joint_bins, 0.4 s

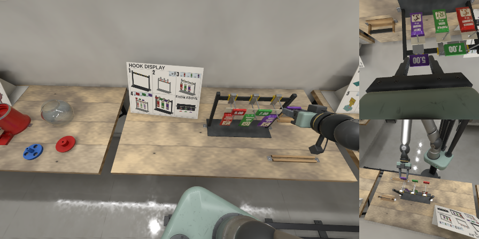R joints 90 33 86 134 38 2 -82, 520 -21 308, 70 37 -61, -46 89 1, 51. Torso joints 575. Base. Camera -5 185 775, 49 28 -83, 49 -87 0

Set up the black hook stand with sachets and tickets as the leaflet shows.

128 132 127 131 126 125 126 93 128 128 128 128
